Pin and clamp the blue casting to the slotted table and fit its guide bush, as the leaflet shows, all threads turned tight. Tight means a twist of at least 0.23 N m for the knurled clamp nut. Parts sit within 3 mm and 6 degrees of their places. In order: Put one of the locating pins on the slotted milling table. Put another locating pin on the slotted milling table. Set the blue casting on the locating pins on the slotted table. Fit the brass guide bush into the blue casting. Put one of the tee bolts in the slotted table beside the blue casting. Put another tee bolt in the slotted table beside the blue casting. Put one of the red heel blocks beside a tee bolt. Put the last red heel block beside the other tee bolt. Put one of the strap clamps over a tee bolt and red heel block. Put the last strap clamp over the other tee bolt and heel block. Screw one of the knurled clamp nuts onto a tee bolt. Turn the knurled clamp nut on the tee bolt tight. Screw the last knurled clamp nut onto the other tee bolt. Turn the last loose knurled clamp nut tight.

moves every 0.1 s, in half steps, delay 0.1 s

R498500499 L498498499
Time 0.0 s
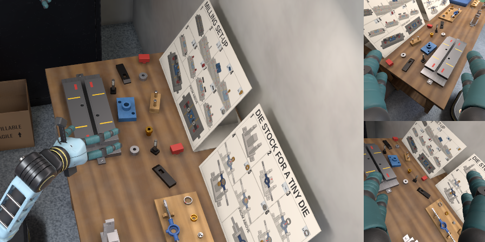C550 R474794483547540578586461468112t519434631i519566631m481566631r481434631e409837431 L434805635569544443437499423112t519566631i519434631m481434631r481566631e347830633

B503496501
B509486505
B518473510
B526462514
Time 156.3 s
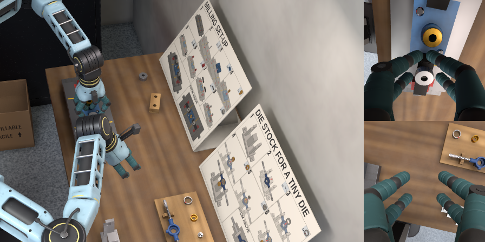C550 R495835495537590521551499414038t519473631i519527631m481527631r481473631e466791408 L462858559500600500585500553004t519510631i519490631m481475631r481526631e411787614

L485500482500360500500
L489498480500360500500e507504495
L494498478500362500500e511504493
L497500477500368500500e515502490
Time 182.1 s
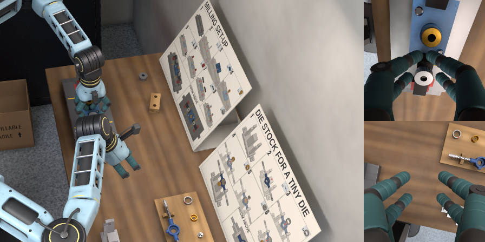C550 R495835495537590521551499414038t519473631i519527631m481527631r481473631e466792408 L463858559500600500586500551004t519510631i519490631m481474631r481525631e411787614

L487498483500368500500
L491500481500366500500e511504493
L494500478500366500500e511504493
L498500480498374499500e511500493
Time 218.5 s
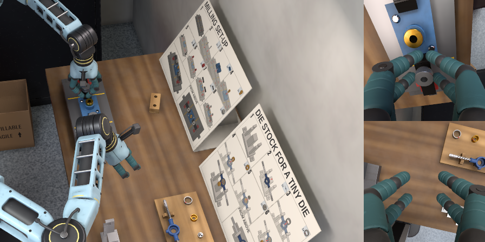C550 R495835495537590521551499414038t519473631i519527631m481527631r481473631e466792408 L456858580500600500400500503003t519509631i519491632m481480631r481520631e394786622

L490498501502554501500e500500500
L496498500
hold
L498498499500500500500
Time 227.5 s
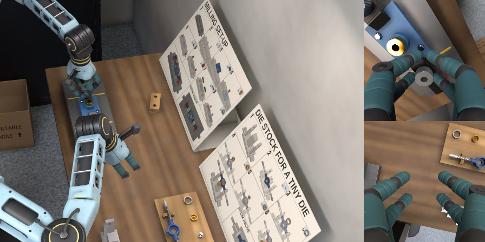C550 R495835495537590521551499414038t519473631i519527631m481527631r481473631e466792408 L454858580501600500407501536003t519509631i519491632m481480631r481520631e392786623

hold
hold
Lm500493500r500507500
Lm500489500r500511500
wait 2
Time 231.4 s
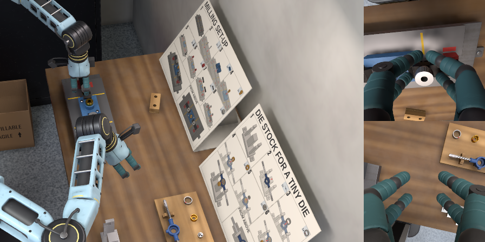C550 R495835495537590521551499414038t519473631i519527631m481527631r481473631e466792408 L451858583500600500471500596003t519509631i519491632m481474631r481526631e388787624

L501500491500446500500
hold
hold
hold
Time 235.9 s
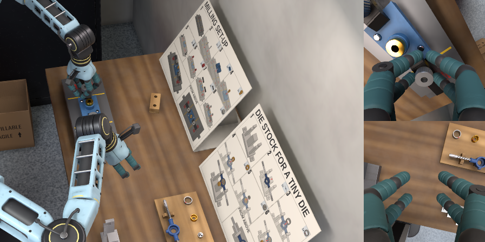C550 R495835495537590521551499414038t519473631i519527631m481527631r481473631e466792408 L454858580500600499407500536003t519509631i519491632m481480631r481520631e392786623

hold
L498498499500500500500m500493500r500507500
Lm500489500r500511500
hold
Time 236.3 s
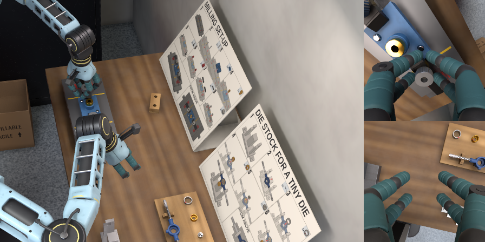C550 R495835495537590521551499414038t519473631i519527631m481527631r481473631e466792408 L454858580500600499407500536003t519509631i519491632m481478631r481522631e392786622

hold
Lm500501500r500499500
Lm500504500r500496500
hold
hold
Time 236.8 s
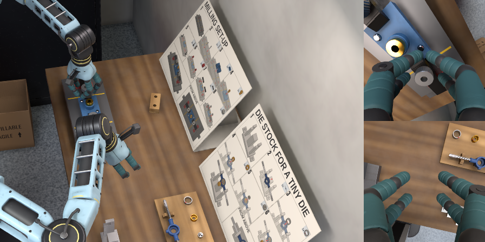C550 R495835495537590521551499414038t519473631i519527631m481527631r481473631e466792408 L454858580500600499407500536003t519509631i519491632m481472631r481528631e392786622

hold
L505498496500452500500
L512498495500402500500
L519498499500364500500
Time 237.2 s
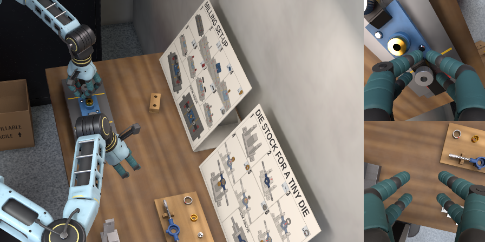C550 R495835495537590521551499414038t519473631i519527631m481527631r481473631e466792408 L455858580500600499403500523003t519509631i519491632m481474631r481526631e393786622

L521500503500354500500e518500492
L519500507501352498500e515494495
L516498512501352498500
L511498516500352500500
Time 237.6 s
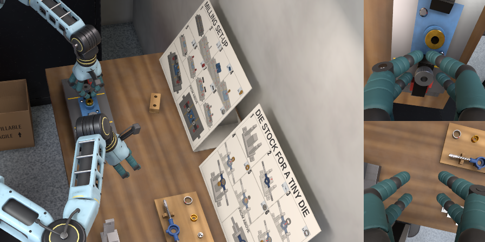C550 R495835495537590521551499414038t519473631i519527631m481527631r481473631e466792408 L458858581500600500418500442003t519509631i519491632m481474631r481526631e395786621

L509498519500350500500
L506500522500350500500
L501500522502350501500
L494498522500352500500e490498501
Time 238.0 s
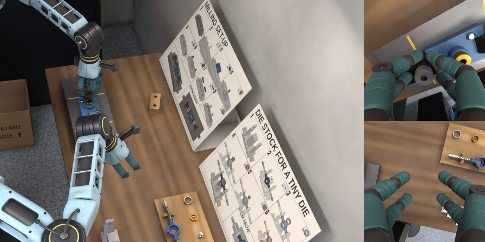C550 R495835495537590521551499414038t519473631i519527631m481527631r481473631e466793408 L460858584500600500493500400003t519509631i519491632m481474631r481526631e395787621

L491498520501352498500
L485498517501352498500
L482500515502352501500
L480498511500350500500
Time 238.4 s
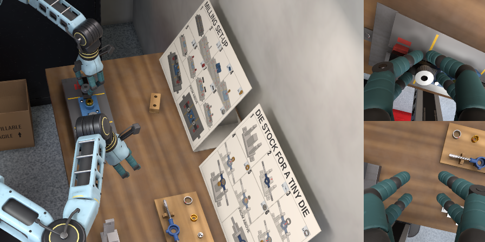C550 R495835495537590521551499414038t519473631i519527631m481527631r481473631e466792408 L459858588500600500572500431003t519509631i519491632m481474631r481526631e393787622

L477498507500350500500
L476500502500352500500e483500506
L474500496499352502500e485498505
L476498490499352502500e489496503
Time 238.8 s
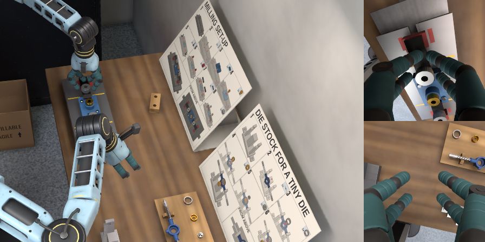C550 R495835495537590521551499414038t519473631i519527631m481527631r481473631e466792408 L455858589500600500599500511003t519509631i519491632m481474631r481526631e389788623

L478498487499350502500
L482498483502350501500
L486500480500350500500
L490500478500352500500
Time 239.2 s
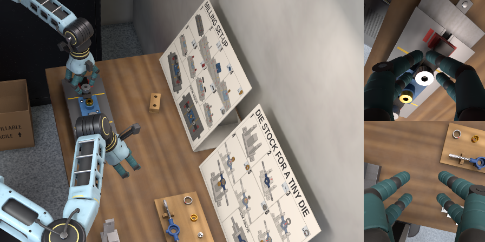C550 R495835495537590521551499414038t519473631i519527631m481527631r481473631e466792408 L452858587500600500554500584003t519509631i519491632m481474631r481526631e386787624

L495500476500352500500e512498500
L500498477499352502500
L504498477499358502500
L503498483500400500500
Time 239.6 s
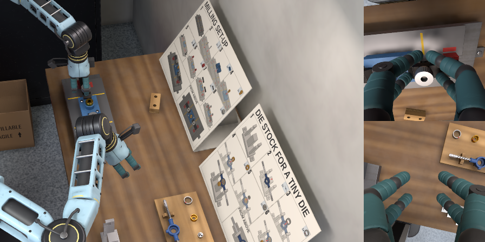C550 R495835495537590521551499414038t519473631i519527631m481527631r481473631e466792408 L451858583500600500471500596003t519509631i519491632m481474631r481526631e388788624

L501500491500446500500
hold
hold
L498498499
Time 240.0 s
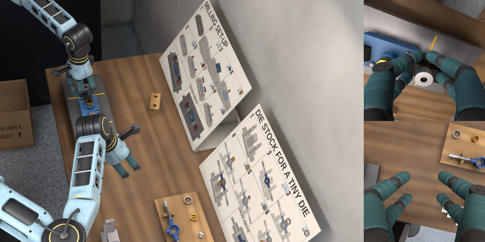C550 R495835495537590521551499414038t519473631i519527631m481527631r481473631e466792408 L452858582500600500440500580003t519509631i519491632m481474631r481526631e389788623

hold
Lm500508501r500492501
Lm500517495r500483495
Lm500517495r500483495
Lm500517494r500483494
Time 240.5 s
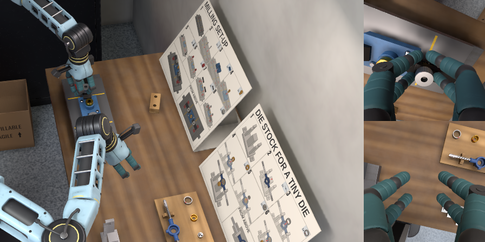C550 R495835495537590521551499414038t519473631i519527631m481527631r481473631e466792408 L452858582500600500440500580003t519509631i519491632m481479631r481520631e389788623

Lm500517494r500483494
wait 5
L494498506500548500500
L492498514500596500500
L493498519500632500500
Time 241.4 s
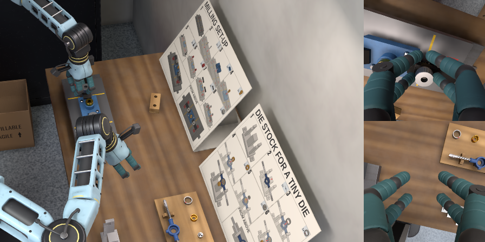C550 R495835495537590521551499414038t519473631i519527631m481527631r481473631e466792408 L452858582499600500452500588003t519509631i519491632m481480631r481520631e389788623

L497498521501644498500e489494503
L501498522501646498500e496492502
L507498520501648498500e497492501
L510498518500648500500e504496500
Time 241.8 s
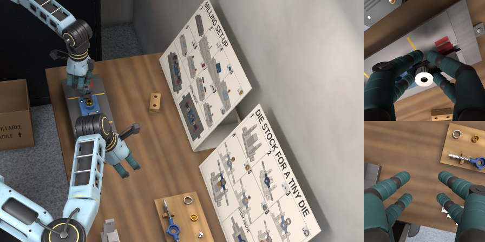C550 R495835495537590521551499414038t519473631i519527631m481527631r481473631e466792408 L451858586500600500532500595003t519509631i519491632m481480631r481520631e387788624

L514498515500648500500
L517498510500646500500
L519498507501646498500
L521498500501646498500
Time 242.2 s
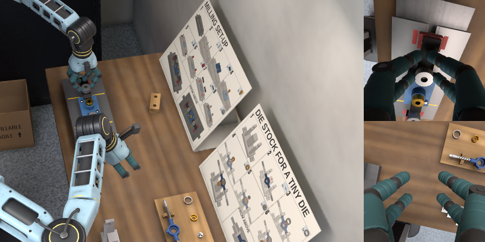C550 R495835495537590521551499414038t519473631i519527631m481527631r481473631e466792408 L454858589499600500593501536003t519509631i519491632m481480631r481520631e388787624

L521498496501640498500e523496497
L515498495501600498500e518496497
Le511496497
L499498497500518500500
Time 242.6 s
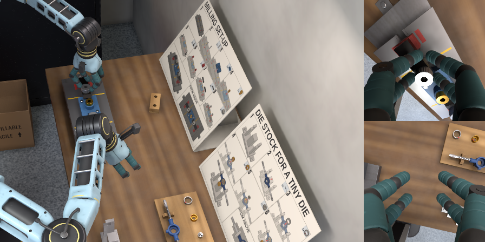C550 R495835495537590521551499414038t519473631i519527631m481527631r481473631e466792408 L458858589500600500594500466003t519509631i519491632m481480631r481520631e391787623

hold
hold
hold
Lt500498499i500506498m500504499r500496499
Lt500493497i500513494m500511497r500489497
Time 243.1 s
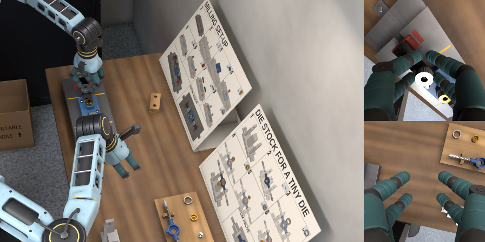C550 R495835495537590521551499414038t519473631i519527631m481527631r481473631e466792408 L458858589500600500593500462003t519509631i519491631m481480631r481520631e391787623

Lt500489495i500518491m500518494r500482494
Lt500490495i500516491m500520493r500480493
Lt500496499i500507497m500510497r500489497
Lt500501500i500501499m500504499r500495499
L498498496500502500500i500500499
Lt500506501i500492501m500509500r500491500
L499498497500504500500m500511500r500489500
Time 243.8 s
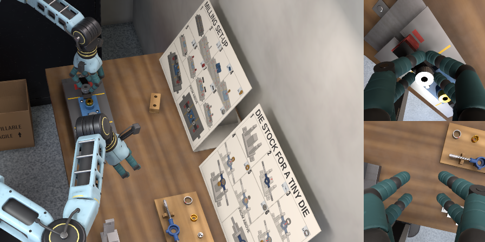C550 R495835495537590521551499414038t519473631i519527631m481527631r481473631e466792408 L458858589500600500592500462000t519508630i519494630m481479631r481521631e391787623

L499498497500506500500t500504501m500513499r500487499
L499500497500512500500m500514498r500486498
L499502497500522500500m500516496r500484496
L502502497500534500500t500499500i500501500m500517495r500483495
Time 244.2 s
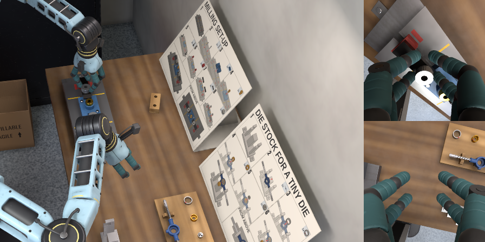C550 R495835495537590521551499414038t519473631i519527631m481527631r481473631e466792408 L458858589500600500591500458009t519513631i519487631m481480634r481520634e391787623

L503502495501544498500i500501500m500518494r500481494
L504502493501550498500m500520493r500480493
L504502493500552500500m500521493r500478493
L504502493500554500500m500522492r500477492
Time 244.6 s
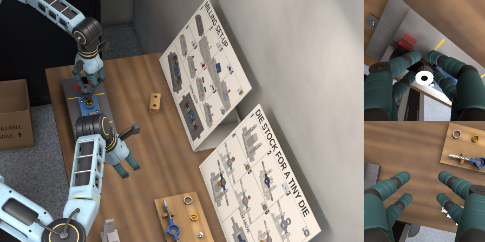C550 R495835495537590521551499414038t519473631i519527631m481527631r481473631e466792408 L459858588500600500577500437008t519512631i519488631m481480634r481520634e392787623

L503502490500554500500m500524491r500476491
L502502489500554500500m500525490r500474490
L501502491500554500500m500526489r500473489
Re502498501 L501502491500554500500m500528488r500472488e511494497
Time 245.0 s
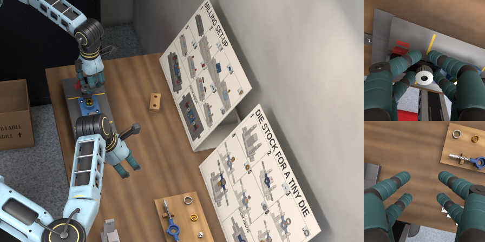C550 R495835495537590521551499414038t519473631i519527631m481527631r481473631e466792408 L460858587500600500555500416008t519512631i519488631m481480634r481520634e393787622

L499502490501554498500m500529487r500471487
L499502490501554498500m500530486r500470486
L497502489500554500500m500531485r500469485
L497502489500554500500m500532484r500468484
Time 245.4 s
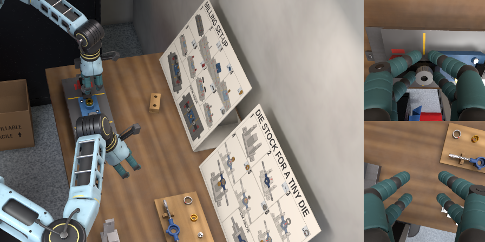C550 R495835495537590521551499414038t519473631i519527631m481527631r481473631e466792408 L461858586501600500527500404008t519512631i519488631m481480634r481520634e394786622

L497502489500554500500m500533483r500467483
L496502491500554500500m500534482r500466482
L496502491500556500500m500536481r500465481
L496502491500554500500m500537480r500464480
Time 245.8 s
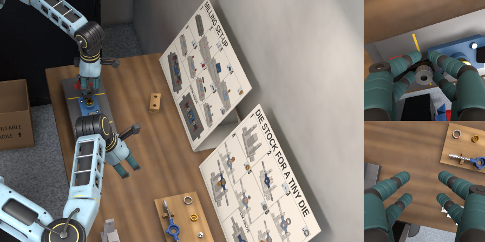C550 R495835495537590521551499414038t519473631i519527631m481527631r481473631e466792408 L460858584500600500496500400008t519512631i519488631m481480633r481519633e395787622

L496502491500552500500m500537479r500463479
L497500494500538500500m500539478r500463478
Lm500540477r500462477
Lm500540476r500461477
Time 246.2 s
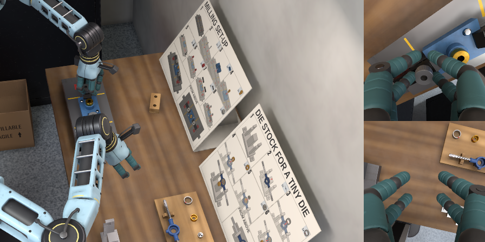C550 R495835495537590521551499414038t519473631i519527631m481527631r481473631e466792408 L460858583500600500470500404008t519512631i519488631m481480633r481519633e396787621

Lm500541475
Lm500542475r500460476
Lr500459475
Lt500498500i500502500m500503498r500499498
Lm500489499r500511499
hold
Lm500488500r500512500
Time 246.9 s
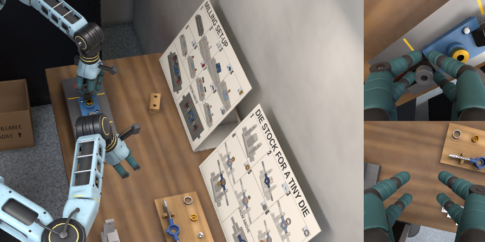C550 R495835495537590521551499414038t519473631i519527631m481527631r481473631e466792408 L460858583500600500469500405005t519511631i519489631m481478633r481521632e396787621

Lm500497500r500504500
Lm500502499r500498499
L498500499m500505499
Lr500496499
